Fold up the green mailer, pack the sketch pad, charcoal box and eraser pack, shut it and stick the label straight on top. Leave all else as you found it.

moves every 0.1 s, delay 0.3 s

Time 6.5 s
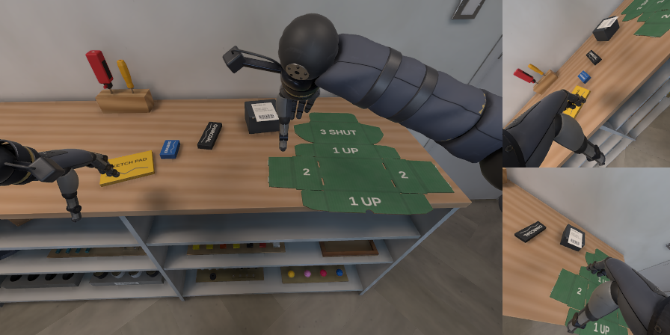C545 R521570353500600500518500598096t515488623i521606624m504606625r487607622l472604602e589545301 L421591325500600500482500402096t515512623i521394624m504394625r487393622l472396602e378595254

hold
R500498500 L500498500
R500492500e500493500 L500492500e500493500
R500485500e500485500 L500485500e500485499
R500479499e500479500 L500479499e500479500
R500474499e500476500 L500474499e498476503
R500475500e500477500 L500475500e499477503
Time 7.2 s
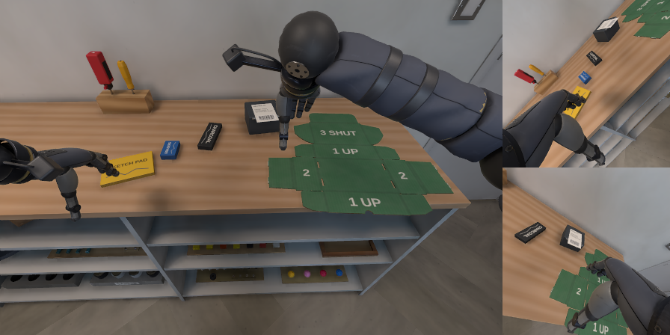C545 R521570353500600500518500598096t515488623i521606624m504606625r487607622l472604602e589545300 L421591325500600500482500402096t515512623i521394624m504394625r487393622l472396602e378594254

R500478500e500478500 L500477500e499478501
R500480500e500480500 L501480500e500479500
R501479500e500480500 L500480500e500479500
R501480500e500481500 L500481500e500481499
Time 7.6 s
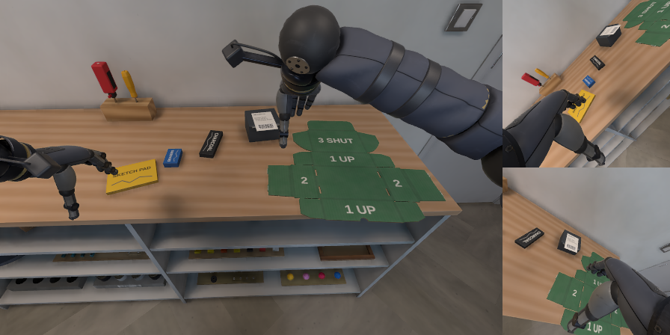C545 R521568353500600500518500598096t515488623i521606624m504606625r487607622l472604602e589544301 L421589325500600500482500402096t515512623i521394624m504394625r487393622l472396602e378593255

R500482500e500481500 L500481500e501481499
R500480500e500479500 L500479500e500479500
R500480500e500479500 L500479500e500479500
R500481500e501481500 L500481500e501481499
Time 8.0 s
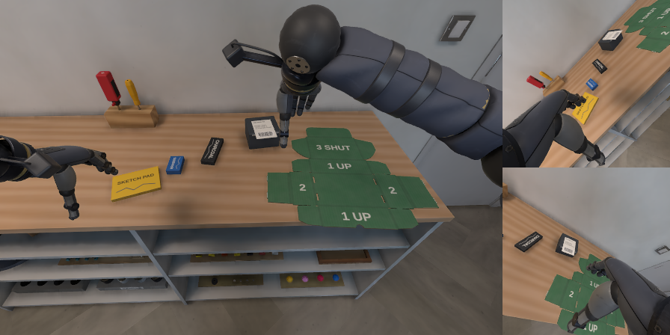C545 R521568353500600500518500598096t515488623i521606624m504606625r487607622l472604602e589544301 L421589325500600500482500402096t515512623i521394624m504394625r487393622l472396602e378593255

R500486499e501484500 L501486500e503485496
R500493499e501491500 Le502492496
L500499499
hold
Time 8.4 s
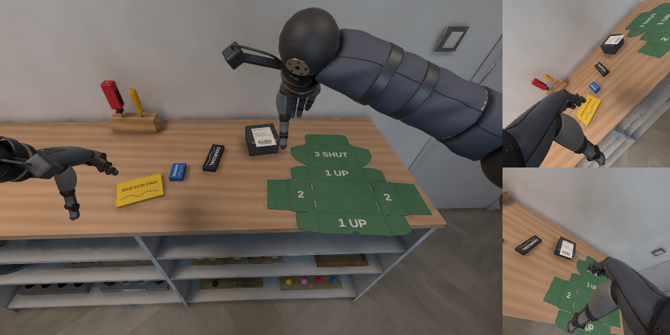C545 R521570353500600500518500598096t515488623i521606624m504606625r487607622l472604602e589545301 L421590325500600500482500402096t515512623i521394624m504394625r487393622l472396602e378594254

hold
hold
hold
B500500496
